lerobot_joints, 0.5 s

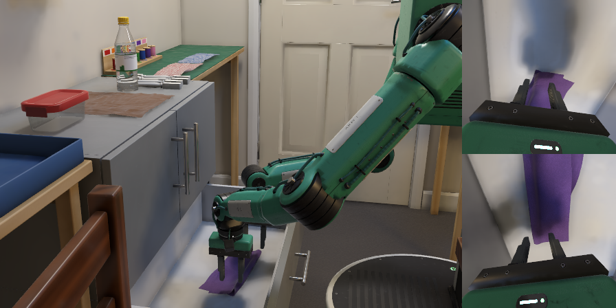R joints 13 -1 -26 73 5 -85 116, 513 -76 361, 0 0 -100, 100 0 0, 40. L joints 40 20 -77 69 48 -69 -39, 540 116 357, -1 0 -100, 100 0 -1, 40. Torso joints 448. Base. Camera 258 1330 1127, 21 -92 -32, -97 -23 0
{"right_j1.pos": 13.3, "right_j2.pos": -1.1, "right_j3.pos": -26.4, "right_j4.pos": 72.5, "right_j5.pos": 4.7, "right_j6.pos": -84.7, "right_j7.pos": 115.6, "right_grip.pos": 37, "left_j1.pos": 39.7, "left_j2.pos": 20.3, "left_j3.pos": -77.0, "left_j4.pos": 68.6, "left_j5.pos": 47.6, "left_j6.pos": -68.5, "left_j7.pos": -38.5, "left_grip.pos": 37, "t1.pos": 448.0, "forward.pos": 0.0, "left.pos": 0.0, "turn_left.pos": 0.0}

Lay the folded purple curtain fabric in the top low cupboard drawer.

{"right_j1.pos": 13.4, "right_j2.pos": -1.7, "right_j3.pos": -26.4, "right_j4.pos": 68.7, "right_j5.pos": 4.3, "right_j6.pos": -81.1, "right_j7.pos": 115.4, "right_grip.pos": 37, "left_j1.pos": 38.6, "left_j2.pos": 18.9, "left_j3.pos": -77.3, "left_j4.pos": 65.5, "left_j5.pos": 46.9, "left_j6.pos": -66.3, "left_j7.pos": -39.3, "left_grip.pos": 37, "t1.pos": 448.0, "forward.pos": 0.0, "left.pos": 0.0, "turn_left.pos": 0.0}
